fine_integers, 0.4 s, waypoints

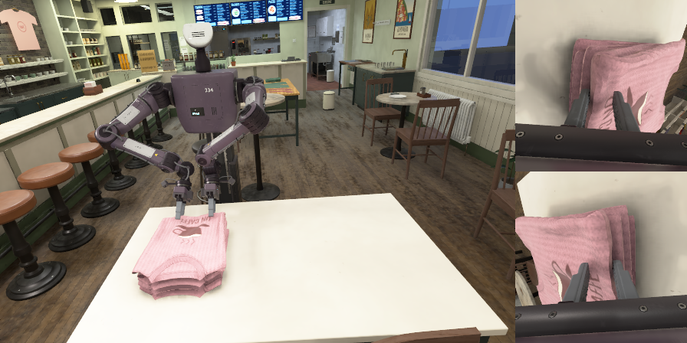R 439 -95 85, 67 -5 -74, -74 -7 -67, 31. L 425 42 86, 67 3 -74, 74 7 67, 31. Base. Camera 1450 345 752, -90 -9 -42, -6 100 -7
43852,-9496,8467,-18586,17727,-7741,3097,42463,4153,8579,17216,18660,6912,3055,0,0,0

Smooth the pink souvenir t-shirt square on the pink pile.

39181,-9201,13496,-18577,17723,-7725,3397,37805,3843,13932,17259,18802,6813,3355,1,2,-2
